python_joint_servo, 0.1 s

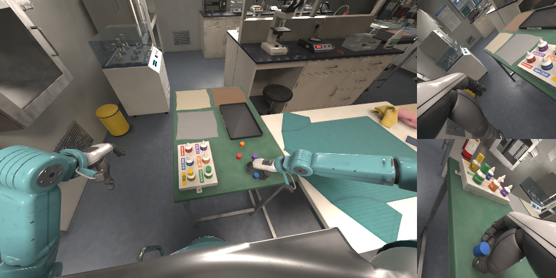R joints 54 68 -95 107 55 -19 6, 379 -271 819, 0 0 -100, 69 73 0, 35, tips 15 22 125, 21 72 126, 4 72 125. L joints 13 26 -3 144 22 -110 24, 379 254 1020, 0 0 -100, -100 0 0, 96, tips 15 12 123, 21 -106 124, 4 -106 125. Torso joints 374. Base. Head -8 50. Camera 123 -11 1426, 64 -9 -77, -14 -99 0
right.servo_j([0.949, 1.187, -1.653, 1.863, 0.957, -0.328, 0.107])
right.gripper.move(0.035)
right.move_thumb(0.015, 0.022, 0.125)
right.move_index(0.021, 0.072, 0.126)
right.move_middle(0.004, 0.072, 0.125)
left.servo_j([0.220, 0.448, -0.061, 2.511, 0.381, -1.918, 0.418])
left.gripper.move(0.096)
left.move_thumb(0.015, 0.012, 0.123)
left.move_index(0.021, -0.106, 0.124)
left.move_middle(0.004, -0.106, 0.125)
torso.move(0.374)
base.move(0.000, 0.000, 0.000)
head.move(-0.139, 0.872)

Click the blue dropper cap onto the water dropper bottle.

right.servo_j([0.944, 1.189, -1.649, 1.868, 0.950, -0.330, 0.113])
right.gripper.move(0.026)
right.move_thumb(0.015, 0.027, 0.125)
right.move_index(0.021, 0.066, 0.126)
right.move_middle(0.004, 0.067, 0.125)
head.move(-0.141, 0.872)
